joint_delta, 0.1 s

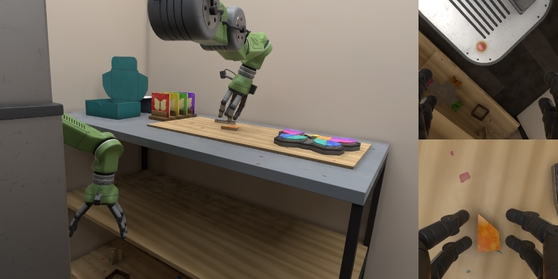R joints -10 22 55 19 60 -118 40, 597 -21 920, -7 33 -94, 98 20 0, 42, tips 18 -29 147, 18 29 147, -18 29 147, -18 -29 146. L joints -19 -43 34 66 161 77 131, 175 152 585, -14 0 -99, -70 71 10, 126, tips 18 74 147, 18 -74 147, -18 -74 147, -18 74 147. Torso joints 737. Base. Camera -280 -544 1058, 80 55 -22, 57 -82 5

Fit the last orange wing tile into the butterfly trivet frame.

R500502469507483530476501t500500500i500500500m500500500r500500500 Lt500500500i500500500m500500500r500500500 B500500500
